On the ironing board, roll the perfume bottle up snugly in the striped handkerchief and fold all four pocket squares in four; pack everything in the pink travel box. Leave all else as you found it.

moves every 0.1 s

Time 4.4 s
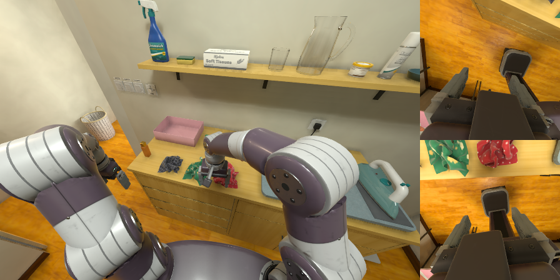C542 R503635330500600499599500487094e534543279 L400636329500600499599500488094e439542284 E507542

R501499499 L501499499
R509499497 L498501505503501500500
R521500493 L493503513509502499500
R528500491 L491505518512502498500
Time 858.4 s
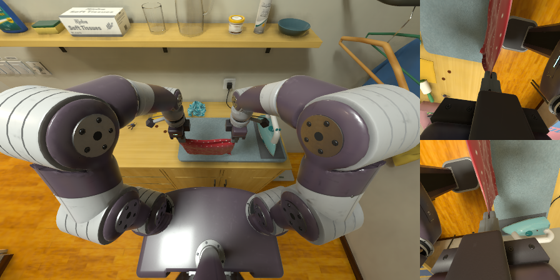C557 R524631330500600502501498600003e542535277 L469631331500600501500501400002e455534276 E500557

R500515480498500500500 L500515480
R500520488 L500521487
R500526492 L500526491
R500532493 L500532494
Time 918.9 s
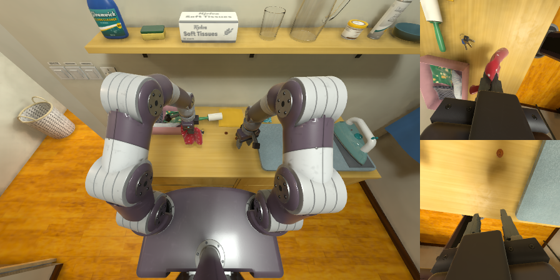C558 R541659342500600500594500533046e548546299 L475652359500600509499509400007e466548303 E500557

B508564499
B507561500
B506557500
B506554500
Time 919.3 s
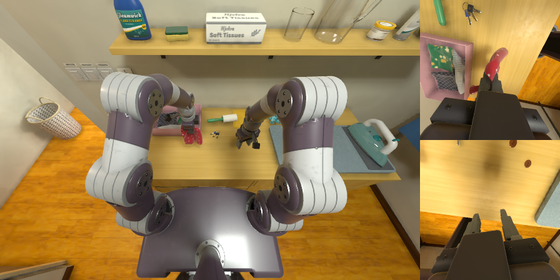C558 R541659342500600500594500533046e547546299 L475652359500600509499509400007e465548303 E500557

B506549500
B505544499
B504538499
B504532500
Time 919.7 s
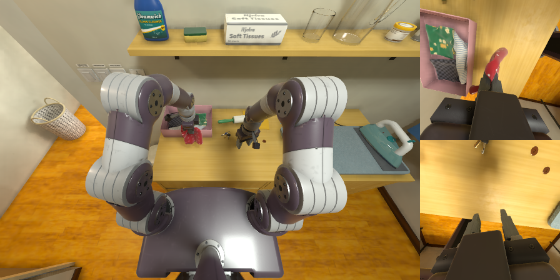C558 R541659342500600500594500533046e547546299 L475652359500600509499509400007e464548303 E500557

B503526500
B502520500
B502514500
B501507500
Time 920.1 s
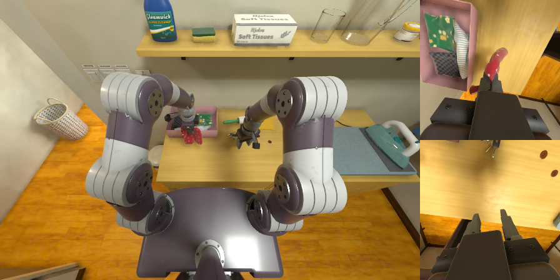C558 R541659342500600500594500533046e545546299 L475652359500600509499509400007e463548304 E500557

hold
hold
hold
hold
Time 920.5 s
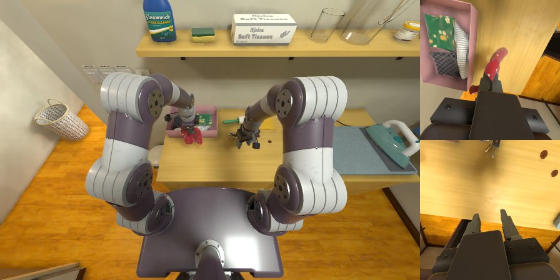C558 R541659342499600500594501533046e543546299 L474652359500600509499509400007e461548304 E500557

hold
hold
hold
hold
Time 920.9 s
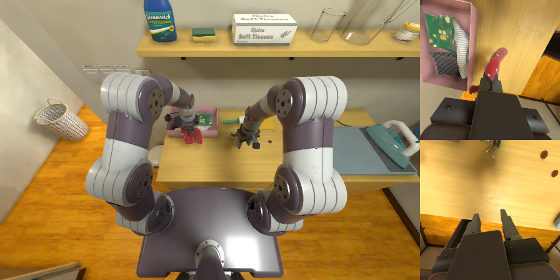C558 R541659342499600500594501533046e544546299 L475652359500600509499509400007e462548304 E500557

L486499507501500500500
L473499515503500500500
L468500519503499500500
L469501519503499500500
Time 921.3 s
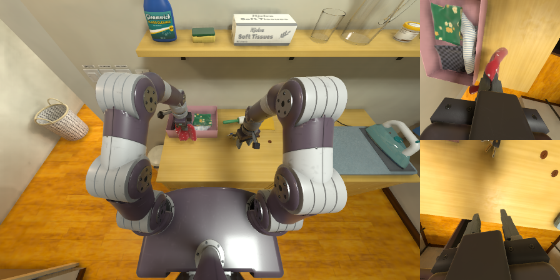C558 R541659342499600500594501533046e544546299 L464652366500599512500512401007e458549306 E500557

L473501520503500500500
L476501519503500500500
L480501519504500501500
L484501520504499501500
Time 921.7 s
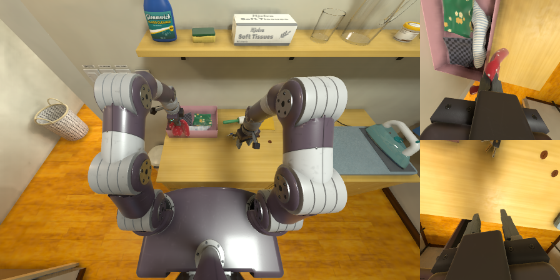C558 R541659342499600500594501533046e544546299 L455653374500599516500516401007e453552310 E500557

L487502520504499500500
L489503520504500500500
L491505520504500500500
L493506520504500500500
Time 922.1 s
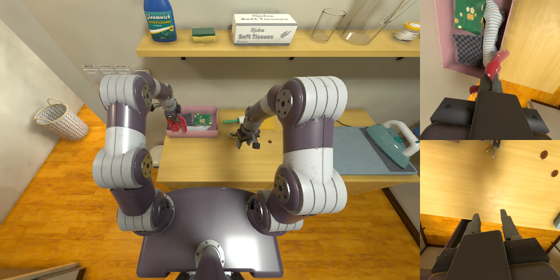C558 R541659342499600500594500533046e544546299 L451655384501598521501521402007e451556315 E500557

L494506520503500501500
L496506519503500501500
L498504512
L500501503502500500500
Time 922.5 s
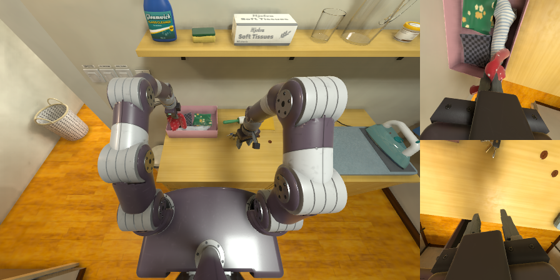C558 R541659342499600500594500533046e544546299 L449657390500597524500524403007e450560320 E500557

hold
L500499498
hold
hold
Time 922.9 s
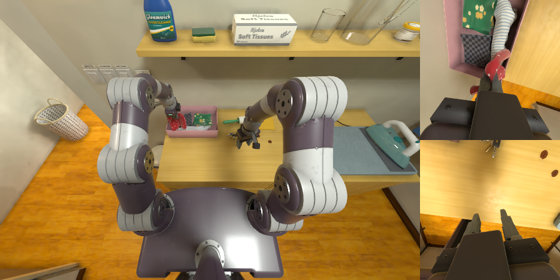C558 R541659342499600500594500533046e544546299 L449657390500597525500525403007e450560320 E500557

hold
hold
hold
hold
hold
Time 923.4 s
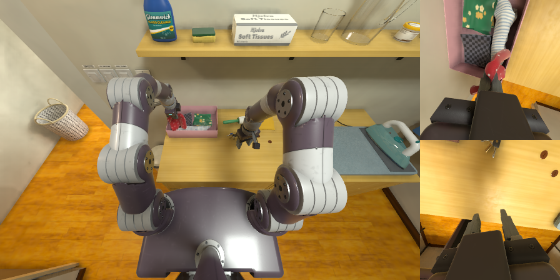C558 R541659342499600500594500533046e544546299 L449657390500597525500525403007e450560320 E500557

hold
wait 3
L502503503
L504508508
L505511511501500500500
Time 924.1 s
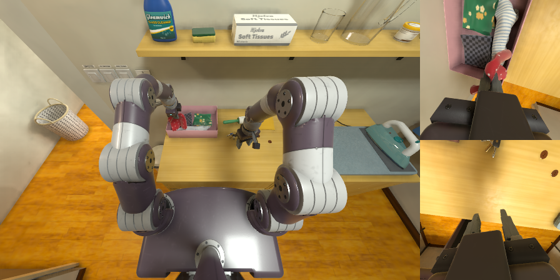C558 R541659342499600500594500533046e544546299 L450659392500597524500524403007e451562322 E500557

L504512511
L503512511
L502511511501500500500
L501512513502500500500
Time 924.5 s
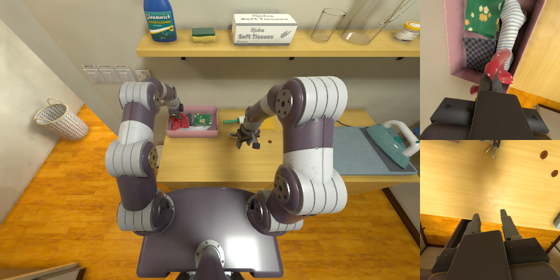C558 R541659342499600500594500533046e544546299 L451665397500597525500525403007e451568326 E500557

L500513513
L500514514
L500513514501500500500
L500513515502500500500
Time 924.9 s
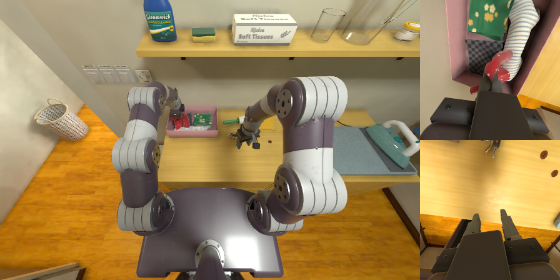C558 R541659342499600500594500533046e544546299 L451671404500597526500526403007e451576331 E500557

L500513514
L500514513
L500513513502500500500
L500513513
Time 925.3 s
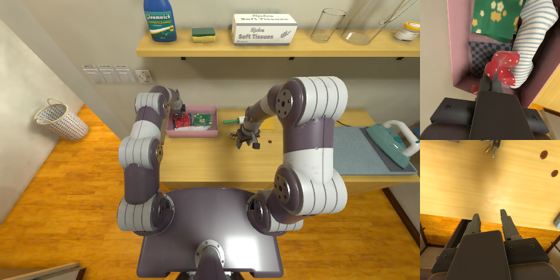C558 R541659342499600500594500533046e544546299 L451677410500596528500528404007e451584335 E500557

L500513512
L500512511
L500511510502500500500
L500510509
